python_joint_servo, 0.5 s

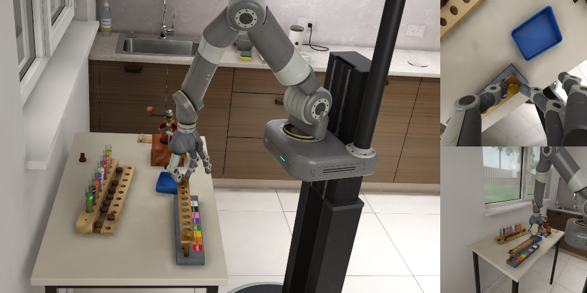R joints -11 36 -38 134 45 31 69, 402 -154 116, 0 0 -100, -85 -53 0, 22, tips 0 -24 176, 30 95 176, 0 21 178, -30 96 176. Torso joints 872. Base. Camera 886 1380 1059, -33 -83 -45, -94 33 9
arm.servo_j([-0.191, 0.621, -0.663, 2.338, 0.786, 0.536, 1.203])
arm.gripper.move(0.022)
arm.move_thumb(0.000, -0.024, 0.176)
arm.move_index(0.030, 0.095, 0.176)
arm.move_middle(0.000, 0.021, 0.178)
arm.move_ring(-0.030, 0.096, 0.176)
torso.move(0.872)
base.move(0.000, 0.000, 0.000)

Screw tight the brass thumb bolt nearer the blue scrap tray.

arm.servo_j([-0.063, 0.564, -0.521, 2.342, 0.632, 0.460, 0.778])
arm.gripper.move(0.029)
arm.move_thumb(0.000, -0.026, 0.176)
arm.move_index(0.030, 0.112, 0.167)
arm.move_middle(0.000, 0.025, 0.178)
arm.move_ring(-0.030, 0.114, 0.165)
